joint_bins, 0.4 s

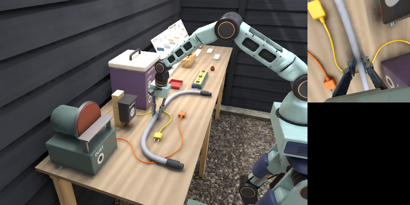R joints 6 54 -7 78 9 40 -102, 648 -114 880, 13 -1 -99, 99 -8 13, 22. Torso joints 411. Base. Camera 355 913 1558, 25 -83 -50, -96 -28 -1

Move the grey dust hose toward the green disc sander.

126 98 129 159 127 115 129 0 128 128 128 128
